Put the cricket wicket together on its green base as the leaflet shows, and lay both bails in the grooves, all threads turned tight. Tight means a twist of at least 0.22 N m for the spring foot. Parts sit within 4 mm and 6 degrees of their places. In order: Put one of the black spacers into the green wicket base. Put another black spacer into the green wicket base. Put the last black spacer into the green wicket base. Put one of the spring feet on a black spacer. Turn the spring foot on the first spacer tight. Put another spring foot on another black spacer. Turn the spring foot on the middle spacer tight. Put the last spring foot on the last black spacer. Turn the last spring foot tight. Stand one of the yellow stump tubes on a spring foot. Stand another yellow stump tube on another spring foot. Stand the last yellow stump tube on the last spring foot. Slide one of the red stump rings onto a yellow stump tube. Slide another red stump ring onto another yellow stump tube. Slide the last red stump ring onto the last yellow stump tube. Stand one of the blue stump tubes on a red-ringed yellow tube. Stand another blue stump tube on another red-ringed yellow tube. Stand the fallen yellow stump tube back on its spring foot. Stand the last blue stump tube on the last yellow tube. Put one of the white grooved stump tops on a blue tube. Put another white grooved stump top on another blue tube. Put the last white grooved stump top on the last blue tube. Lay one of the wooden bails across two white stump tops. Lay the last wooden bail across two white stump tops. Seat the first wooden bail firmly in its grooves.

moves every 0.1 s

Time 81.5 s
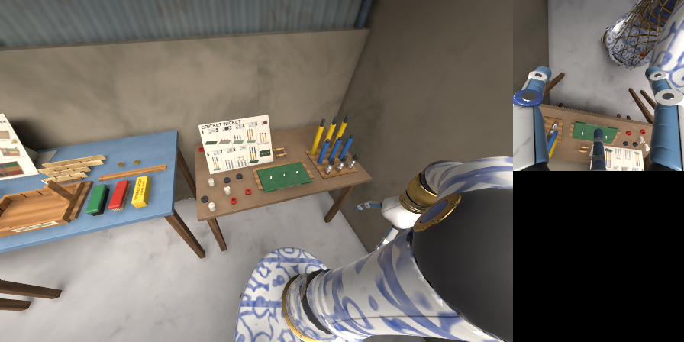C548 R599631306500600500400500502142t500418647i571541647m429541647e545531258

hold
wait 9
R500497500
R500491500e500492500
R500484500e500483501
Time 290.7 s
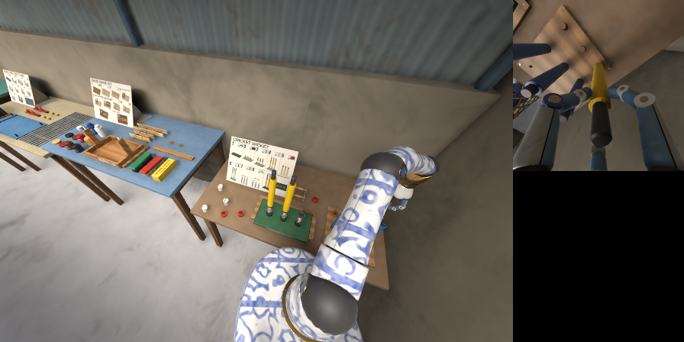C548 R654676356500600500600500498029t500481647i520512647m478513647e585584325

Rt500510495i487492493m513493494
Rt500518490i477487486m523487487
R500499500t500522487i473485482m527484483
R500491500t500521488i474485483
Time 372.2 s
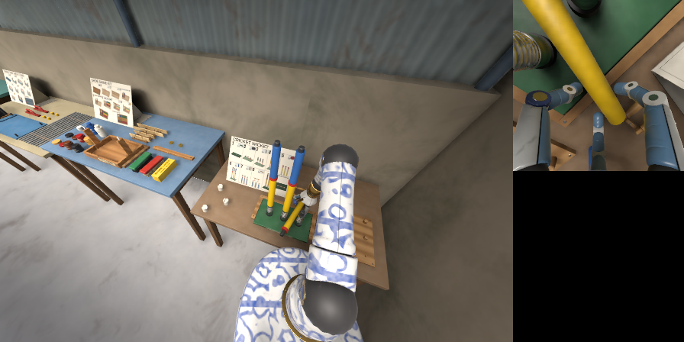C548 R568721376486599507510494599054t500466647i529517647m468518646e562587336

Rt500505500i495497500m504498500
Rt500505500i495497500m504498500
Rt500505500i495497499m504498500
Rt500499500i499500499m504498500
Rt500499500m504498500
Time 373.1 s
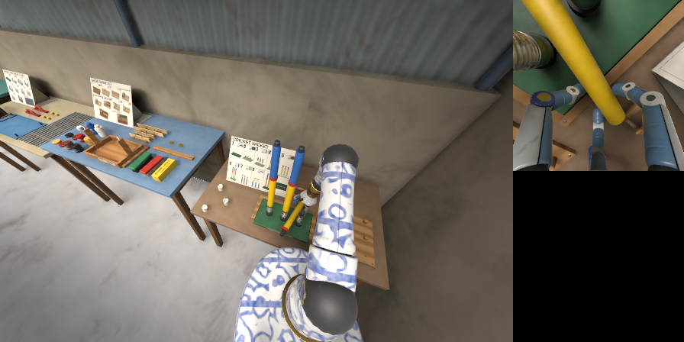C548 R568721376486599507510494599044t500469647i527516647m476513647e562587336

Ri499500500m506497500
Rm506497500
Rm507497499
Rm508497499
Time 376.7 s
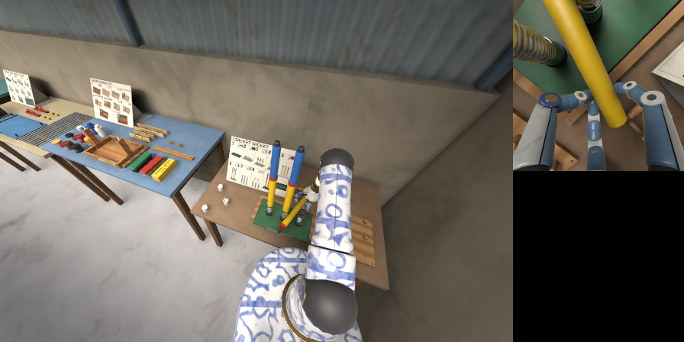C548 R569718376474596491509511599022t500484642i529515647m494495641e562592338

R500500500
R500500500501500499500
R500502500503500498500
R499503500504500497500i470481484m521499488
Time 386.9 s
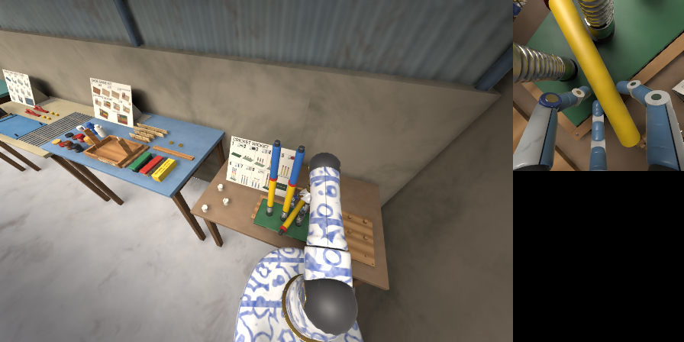C548 R565721371475594475508528596032t500479647i533519647m490505648e556599341

Rt500506500m501500499
Rt500506500
Rt500506500
Rt500506499
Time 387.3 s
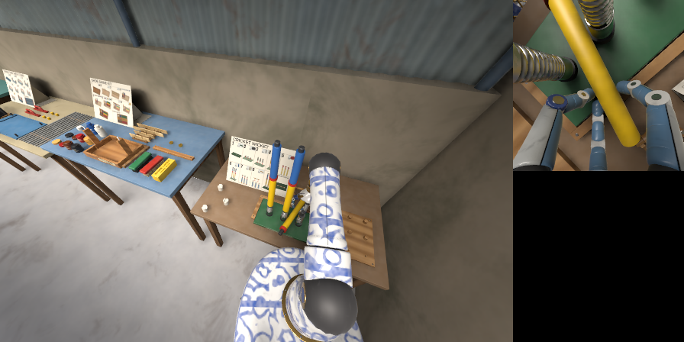C548 R565721370475594475508528596027t500486647i534519647m490505647e556599341

Rt500506499
Rt500503499i495497499m505498498
Rt500510495i483490495m515492491
Rt500517489i472483488m524487482
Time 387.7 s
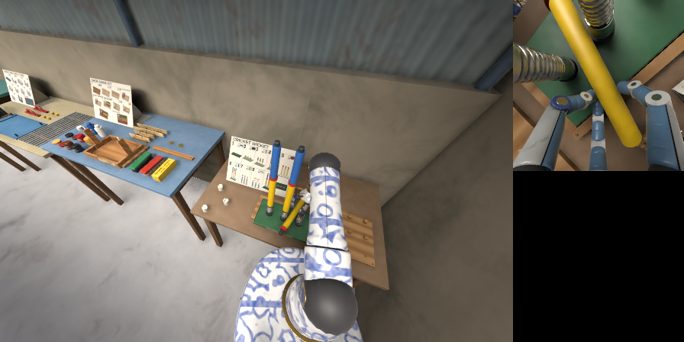C548 R565721370475594475508528596022t500490646i533519647m492503646e556599341

Rt500520487i469481485m526487480
Rt500518488m523489482
Rt500517489m523490483
hold
Rt500516490
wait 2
Rm523491484
R500499500499500500500
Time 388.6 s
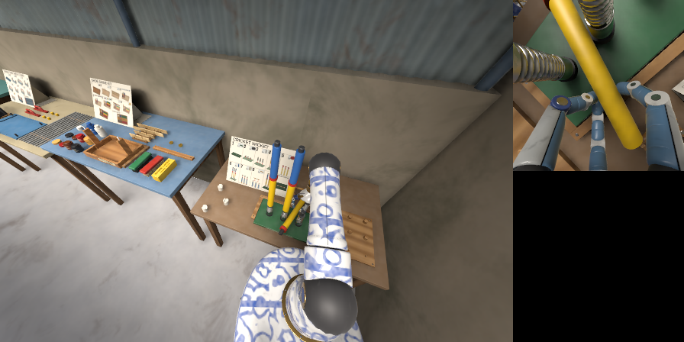C548 R565721370475593475508528596018t500492645i532519646m494502644e556599341

R500499500499500501500
R501498500498500502500
R501495500496500503500t501516490i471480485m523492483
R502493500494500504500
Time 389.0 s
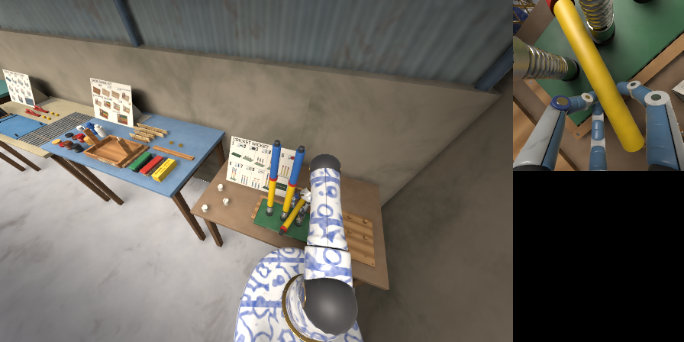C548 R565720370472591471507533594018t500492645i532519646m495502644e557601341

R502491500493500505500
R502491500493500506500t501516490i471481486m523493484
R502492500493500506500
R502493500494500504500
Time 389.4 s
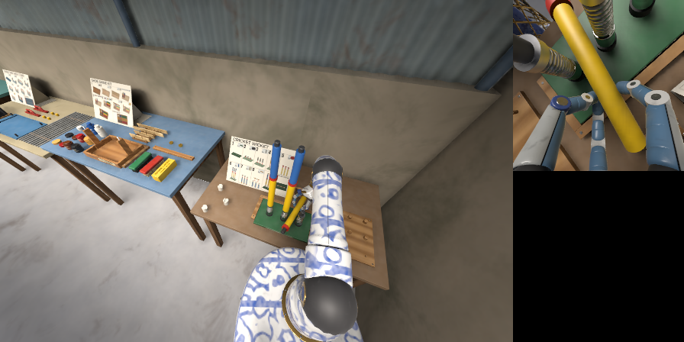C548 R566716370465586462504542591018t500492645i533518646m495502644e560606342

R501496500496500503500
R500498500
Rt501516491m523494485
Rt501515491
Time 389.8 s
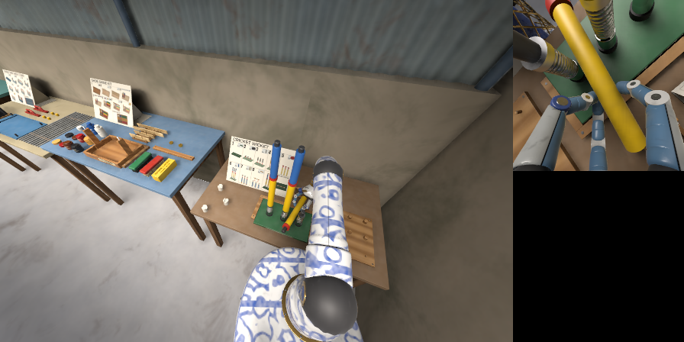C548 R566715370464584460504544590018t500492645i533518646m495502644e561608341

Rt501515491
Rt501515491
R500498500499500501500t501515491
R500494500499501503500t501515490i470482485
R501489500500501505500t501515491
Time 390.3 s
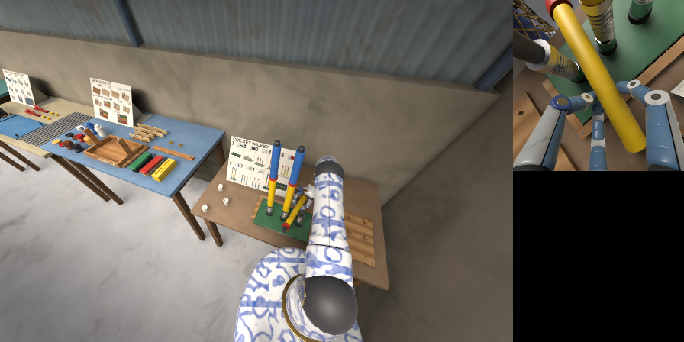C549 R566714370461583460503545589018t500492645i533518646m495502644e562608341

R501482499500501508500t501515491
R501476499500502511500t502515491m522495485
R501470500500502514500t502515491
R501468499500503516500t502515491m522495486
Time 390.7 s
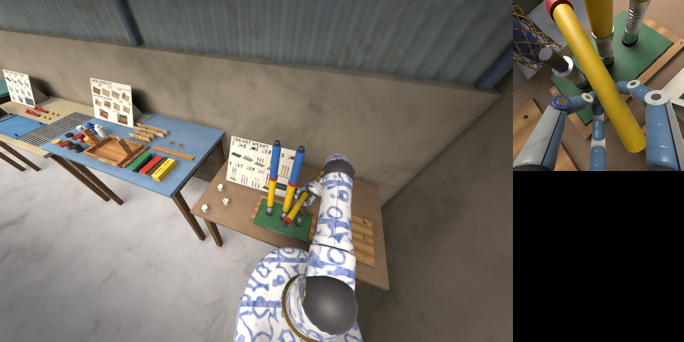C548 R566703370447576461498544590018t500493645i533518646m495503644e568604339

R501470498500504516500t502514491
R501475497499505515500t502514491
R502480495498507514500t502514492i469482485
R503486492498509513500t502514492
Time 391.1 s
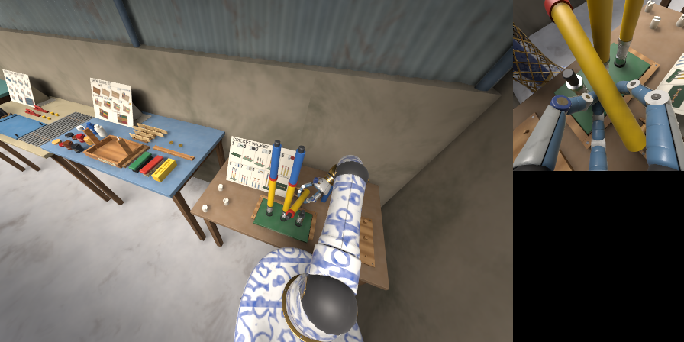C549 R566693369430563466497545589018t500493645i533518646m495503644e576603336

R504490490497511513500t502514492
R504493489497512512500t502514492
R504495489497511511500t502514492m522496487
R504495489497511511500t502514492
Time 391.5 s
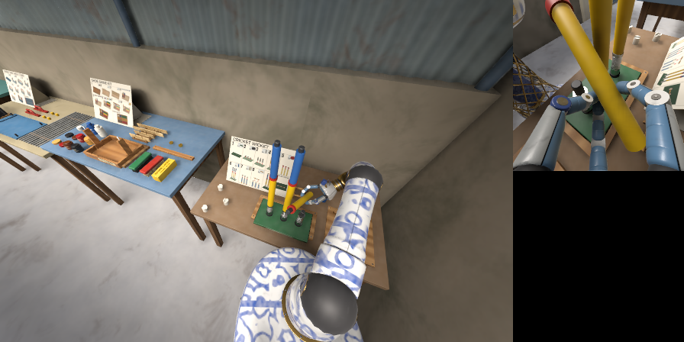C548 R567690365416549477504548588018t500493645i533518646m495503645e584603331

R504495488497512511500t502514492
R504495488497512511500t502514492
R504495489497512511500t502513492i469482484
R504495490497512511500t502513492e512503491
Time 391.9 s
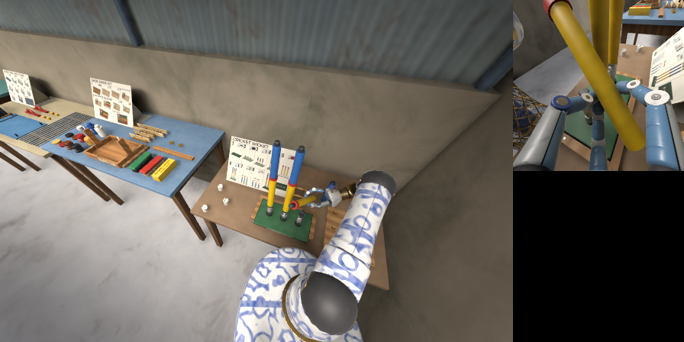C549 R568687361406534491511553584018t500493645i533518646m495503645e592604326

R504495489497512511500t502513492e513503490
R503495488497512511500t502513492m521496487
R504495488497512511500t502513492
R503495488497512511500t500517489i470484487m523487481
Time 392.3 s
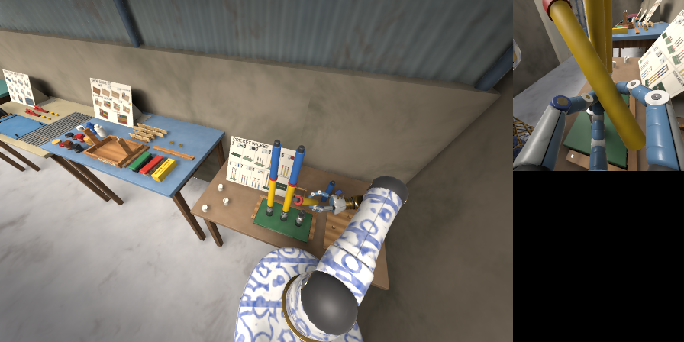C548 R569684356402519507517559579018t500493645i533518646m495503645e598604321

R503495488497512511500
R503495488497511511500
R503495489497511511500
R503495489497512511500i471481487m523489482
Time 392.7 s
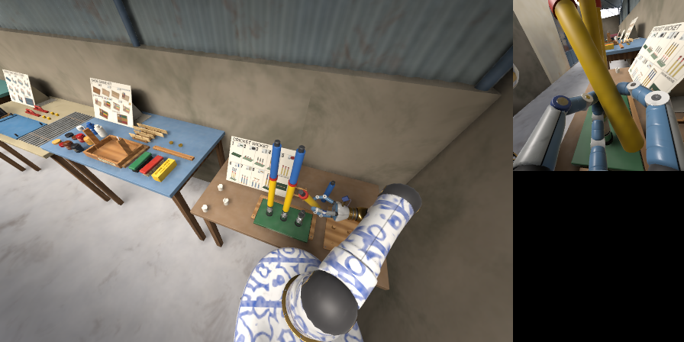C549 R571682352403504524520565573018t500493645i532520646m495502644e604605315

R503495489497512510500
R503495489497511510500
R502495488497512511500
R502495488497512511500e517505477
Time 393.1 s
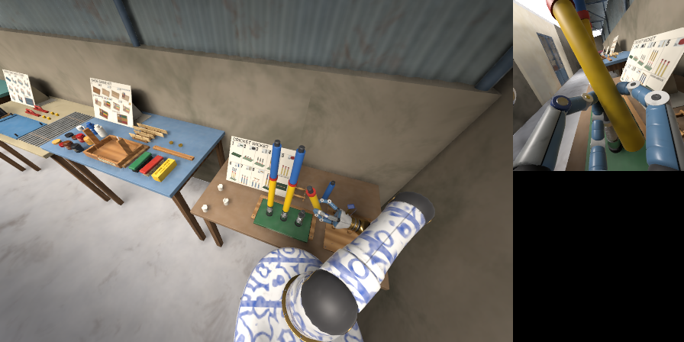C549 R572679348409491541522572566018t500493645i532519646m495502644e609607309

R503495488497511511500e518506474
R503495489498511511500
R502495489498512511500
R502495488497512511500i472481487m523490482e514506474
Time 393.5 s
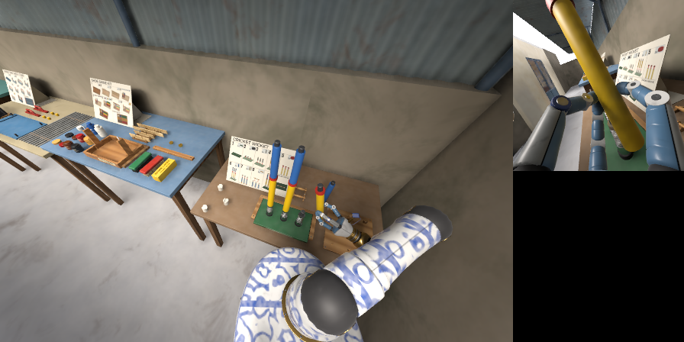C549 R573677343420479556521578559018t500493645i532519646m495502644e615609299

R502495488497512511500e515505469
R500494491498512510500e511507476
R496493498499511510500e506507486
R492492506501510510500e504509491
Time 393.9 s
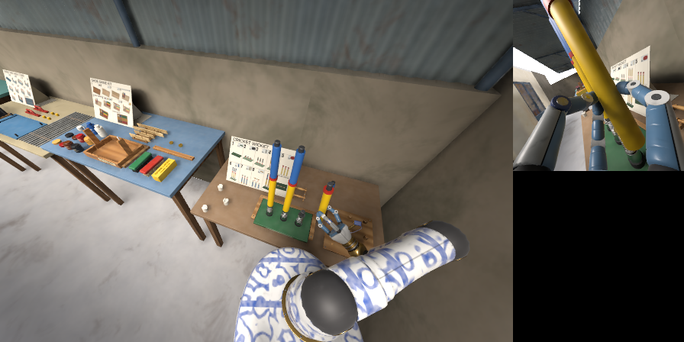C548 R573674342435470569518582554018t500493644i533518646m495502644e620611290

R486491515504509509500e502513500
R482490520505508509500e499514504
R482491521505506507500
R485492518504505506500
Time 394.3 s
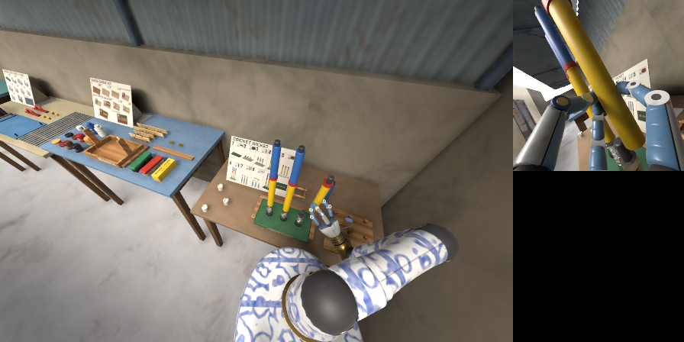C548 R566669350446458573515581557018t500493644i533518646m495502644e620617290

R490494512503504504500
R494497507
R498499503501501501500
hold
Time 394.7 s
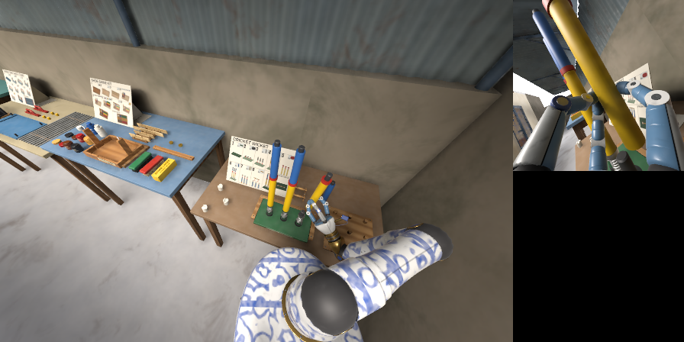C548 R564668353450454574514580559018t500493644i533518646m495502644e619620292

Ri472480487m523490483
hold
R499499500500500499500
R498499499i469484487m522488482
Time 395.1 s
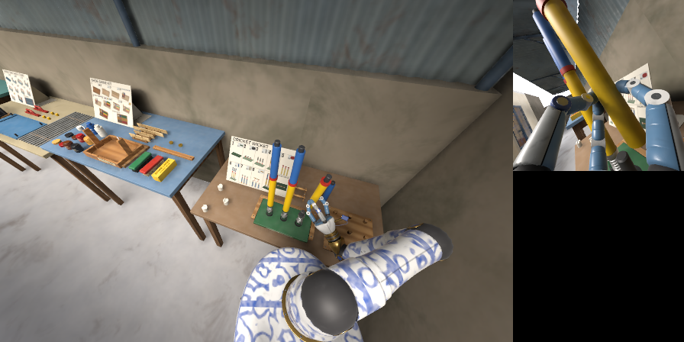C548 R564668353450455574514580559018t500493644i534517646m495503644e619620292

R496500499499500499500
R494501498498500499500
R492500497498500498500
R490500496498500497500
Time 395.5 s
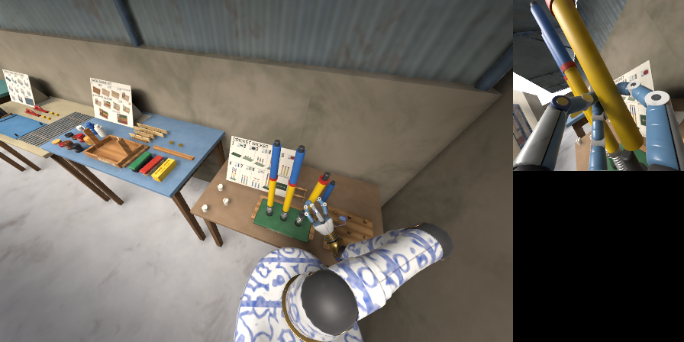C548 R561669352449457575516581557018t500493644i532520646m495502644e619619292

R488501496498500497500
R489502497498500497500
R491503497498500498500i472481487m523488482
R494504498498499498500
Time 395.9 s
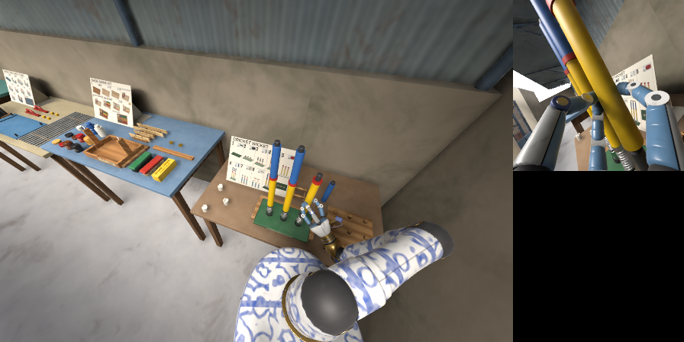C548 R557670350448462576519582554018t500493644i532519646m495502644e619618292

R496504499
hold
R500501500
R500501500
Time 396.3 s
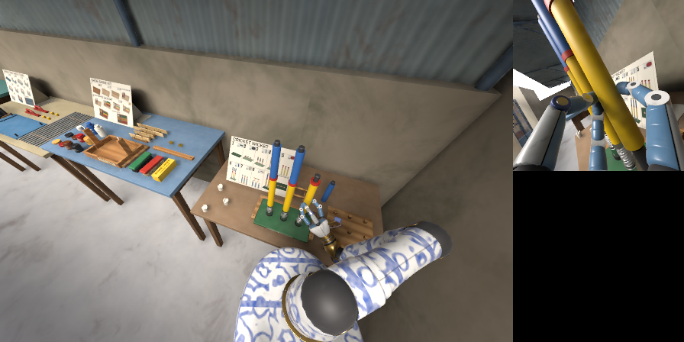C548 R556671350447462576519582554018t500493644i533519646m495502644e619619293

hold
hold
hold
R500500500501501500500
hold
